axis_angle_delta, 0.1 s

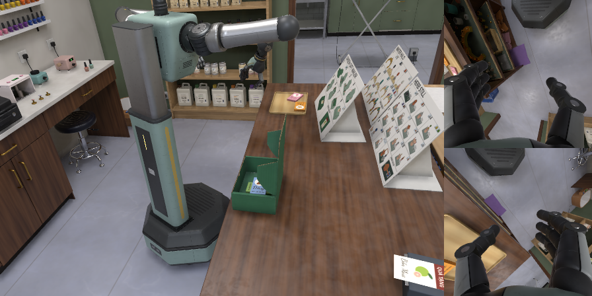R 403 -211 153, 0 44 -90, -1 90 44, 64, tips 0 -42 145, 23 40 146, 0 40 147, -23 40 146. L 400 216 156, 0 -44 -90, -1 90 -44, 102, tips 0 61 145, 23 -59 147, 0 -59 147, -23 -60 147. Base. Camera -936 -1297 819, 60 60 -53, 67 -74 -8

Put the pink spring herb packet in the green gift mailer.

right position: 0.9 -0.5 0.0; rotation: -0.98 -0.10 0.18 1.4; gripper: 6.5; thumb: 0.0 -0.1 0.0; index: 0.0 0.0 0.0; middle: 0.0 0.0 0.0; ring: 0.0 0.0 0.0
left position: 0.0 0.0 0.0; rotation: 0.08 -0.99 0.13 0.1; gripper: 10.3; thumb: 0.0 0.0 0.0; index: 0.0 0.0 0.0; middle: 0.0 0.0 0.0; ring: 0.0 0.0 0.0
base: 0.0 0.0 0.0
